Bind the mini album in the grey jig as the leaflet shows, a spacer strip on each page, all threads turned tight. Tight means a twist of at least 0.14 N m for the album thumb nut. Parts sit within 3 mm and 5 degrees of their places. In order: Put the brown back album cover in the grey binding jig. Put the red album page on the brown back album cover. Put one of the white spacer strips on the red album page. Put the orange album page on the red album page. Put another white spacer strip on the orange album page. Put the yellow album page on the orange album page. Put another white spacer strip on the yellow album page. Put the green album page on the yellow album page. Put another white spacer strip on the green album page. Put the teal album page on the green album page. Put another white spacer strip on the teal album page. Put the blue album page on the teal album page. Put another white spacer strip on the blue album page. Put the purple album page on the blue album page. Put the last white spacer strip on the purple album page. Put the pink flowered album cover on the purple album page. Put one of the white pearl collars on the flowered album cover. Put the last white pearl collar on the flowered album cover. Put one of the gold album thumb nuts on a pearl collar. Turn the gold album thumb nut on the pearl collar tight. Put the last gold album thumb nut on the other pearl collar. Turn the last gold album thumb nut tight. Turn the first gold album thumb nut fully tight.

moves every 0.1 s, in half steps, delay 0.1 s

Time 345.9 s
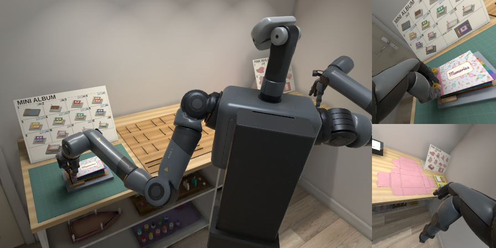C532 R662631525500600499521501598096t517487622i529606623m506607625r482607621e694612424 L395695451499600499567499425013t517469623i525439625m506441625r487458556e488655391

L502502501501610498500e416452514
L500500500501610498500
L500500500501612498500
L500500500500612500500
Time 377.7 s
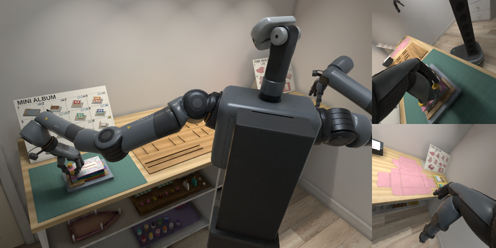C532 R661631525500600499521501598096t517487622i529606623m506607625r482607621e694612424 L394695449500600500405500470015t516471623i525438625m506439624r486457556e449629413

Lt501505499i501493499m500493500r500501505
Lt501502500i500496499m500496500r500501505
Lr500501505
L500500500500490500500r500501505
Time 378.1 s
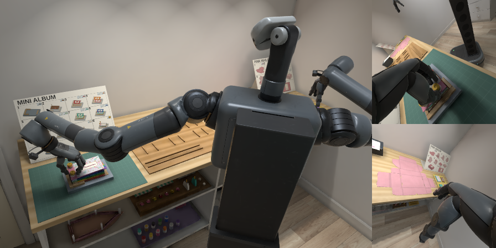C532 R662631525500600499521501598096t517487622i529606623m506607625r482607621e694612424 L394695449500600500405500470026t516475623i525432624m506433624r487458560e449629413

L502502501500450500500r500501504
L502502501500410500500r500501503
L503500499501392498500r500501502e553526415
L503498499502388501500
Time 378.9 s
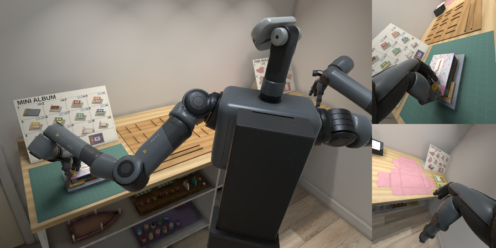C532 R662631525500600499521501598096t517487622i529606623m506607625r482607621e694612424 L395696450500600499489500401024t516474623i525433624m506433624r487460567e469641391

Lt500501500i500504500m500504500
Li500504500m500504500
Li500504500m500504500
Li500504500m500504500
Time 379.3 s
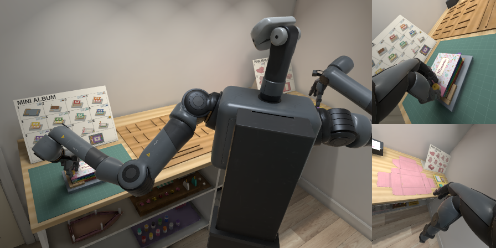C532 R661631525500600499521501598096t517487622i529606623m506607625r482607621e694612424 L395696450500600500498500400018t516473624i525438624m506439624r487460567e471641389

Li500504500m500504500
Li500504500m500499500
Lm500499500
Lt501489498i500503499m500504498r500500499
Lt502481495i499507497m500509497r500500497
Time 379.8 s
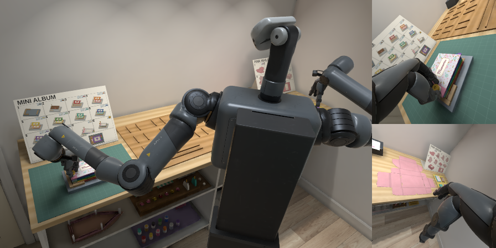C532 R662631525500600499521501598096t517487622i529606623m506607625r482607621e694612424 L395696450500600500498500400016t516474624i524442625m506440624r487460567e471641389

L500500500500510500500t502486497i500505498m500506498
L500502500499550502500t502485496i499507497m500506497r500500497
L498502499499590502500t501485496m500507497r500500497
L498502499500608500500i499508497r500500497
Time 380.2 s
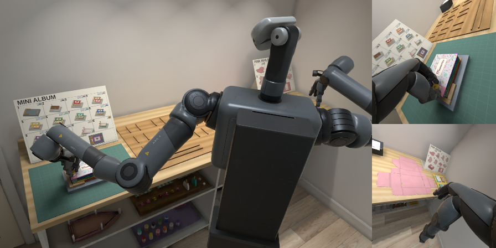C532 R662631525500600499521501598096t517487622i529606623m506607625r482607621e694612424 L395696450500600500482500402013t517471623i525441625m506442624r487460564e467640392

L498500499498610499500t499485495i499509496r500500497
L499500497498610499500t498484495i499511496r500500497
L500498496500602500500t497482494i499513496m500505498e448456571
L502498497500562500500t495480493i499515494r500499498
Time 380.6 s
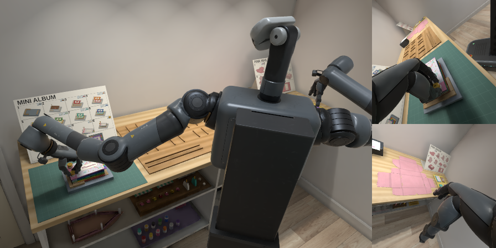C532 R661631526500600499521501598096t517487622i529606623m506607625r482607621e694612424 L394696449500600500416500446010t521469623i525439625m506446623r487460560e452632408

Lt499481493i499517494m500501500
L500500496t500479493i498520493m500502500r500499499
Lr500499499
hold
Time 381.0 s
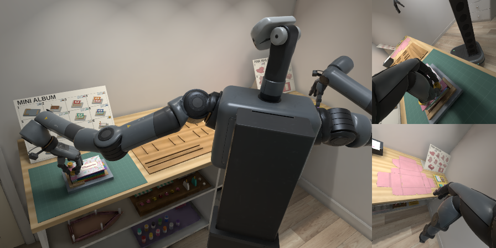C532 R662631525500600499521501598096t517487622i529606623m506607625r482607621e694612424 L394695449500600500404500470008t518468623i525438625m506449622r487459558e448628413

hold
Lt499487496i499513496m500501499
Lt500498500i500502500m500500499
Lt500501500i500499500m500499500
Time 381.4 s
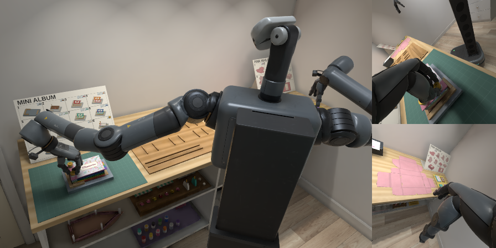C532 R662631526500600499521501598096t517487622i529606623m506607625r482607621e694612424 L394695449500600500405500470008t518468623i525438626m506449622r487458557e448628413

Lt500501500i500499500m500498501
Lt500502499i500498499m500497500
Lt500502499i500498499m500496500
Lt499506500i501494499m500487501r500501503
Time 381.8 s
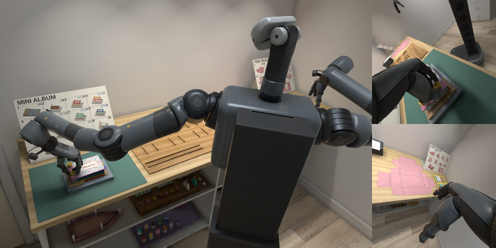C532 R661631526500600499521501598096t517487622i529606623m506607625r482607621e694612424 L394695449500600500404500471013t518470623i525435626m506448622r487458557e448628413

Lt499505501m500483502r500501505
Lt499502501i500498500m500483503r500502506
L500500500500500500500i500501500m500493502r500501506
L501500503500484500500i500502500m500500501
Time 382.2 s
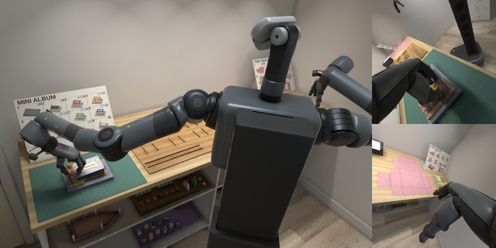C532 R661631525500600499521501598096t517487622i529606623m506607625r482607621e694612424 L394695448500600500404500470029t517475624i526430625m506430624r487460563e448628413

L502500504500440500500t500499500m500504500r500500503
L502500501500404500500e540518424
L502498501500392500500
L502498501502388501500i500501500e574544419
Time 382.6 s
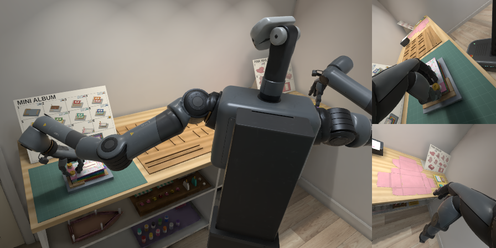C532 R661631525500600499521501598096t517487622i529606623m506607625r482607621e694612424 L395696449500600499438499421025t517474624i525432625m506433625r487460566e456632400

L502498501502388501500e590560431
L499498502502406501500t500496500i499506500m500505500e585564459
L499498502502450501500t500495500i499507500
L499500502502484501500t500495500i499507500m500505500
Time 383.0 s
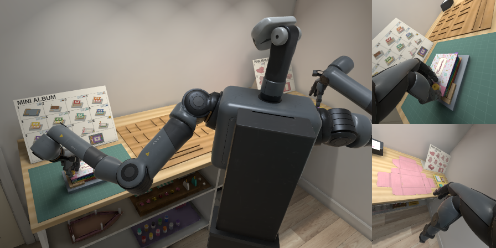C532 R662631525500600499521501598096t517487622i529606623m506607625r482607621e694612424 L395696450500600499497499400019t517472624i525437625m506436625r487460566e471643390

Lt500501500i499507500m500506500
Li499507500m500505500
Li500502499m500506500
Lt501490498i500505498m500502499
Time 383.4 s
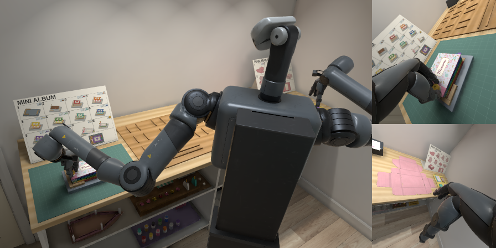C532 R662631525500600499521501598096t517487622i529606623m506607625r482607621e694612424 L395696450500600500498500400015t517473624i524442626m506441625r487460566e472643390

Lt502480495i499508497m500505497r500500498
Lt502476492i499511496m500507495r500500497
Lt502478493i499512496m500508496
L500500500500518500500t501478493i499513495m500510495r500500497
